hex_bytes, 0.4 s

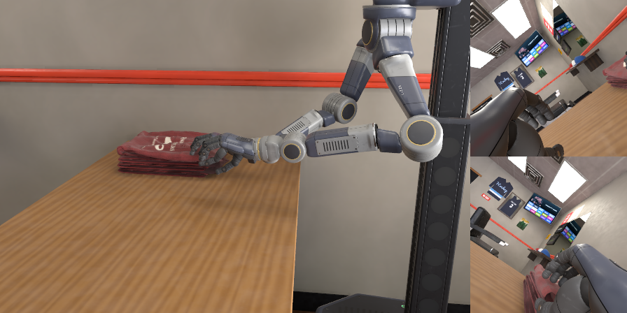R -123 430 1483, -81 58 10, -57 -82 7, 31, tips 15 24 124, 21 69 126, 4 71 125, -12 70 121, -27 72 109. L -62 377 1241, -67 71 21, 68 71 -21, 39, tips 15 -20 124, 21 -74 125, 4 -74 125, -12 -75 122, -27 -76 109. Base. Camera 1309, 0 28 96, 100 0 0

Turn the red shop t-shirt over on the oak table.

7FE8267DE8028177EECB480282C8018007907F48017B88008007A58008017A280080080080080080080097D800800800800800800800800800800800800800800800800800800
